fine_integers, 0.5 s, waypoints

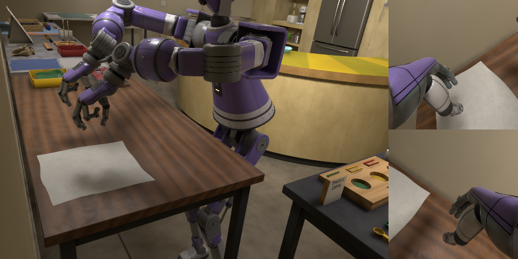R 571 -106 1018, 1 0 -100, 100 0 1, 42, tips 15 18 124, 24 75 125, 6 75 126, -10 40 66. L 571 103 1019, 0 0 -100, -100 0 0, 42, tips 15 -18 124, 24 -75 125, 6 -76 125, -10 -40 66. Base. Camera 782 973 1409, -50 -76 -41, -85 52 8
57053,-10647,101765,22164,22231,77,4194,1475,1837,12432,2399,7533,12514,646,7527,12564,-988,3985,6612,57076,10311,101883,22228,-22194,54,4208,1472,-1849,12418,2413,-7542,12522,647,-7571,12503,-977,-4012,6586,0,0,0

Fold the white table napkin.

57037,-10674,101725,22162,22230,74,4207,1484,1845,12433,2396,7539,12512,644,7533,12560,-987,3940,6543,57057,10311,101947,22227,-22193,56,4185,1481,-1809,12420,2411,-7548,12519,644,-7578,12499,-978,-4007,6589,0,1915,-1
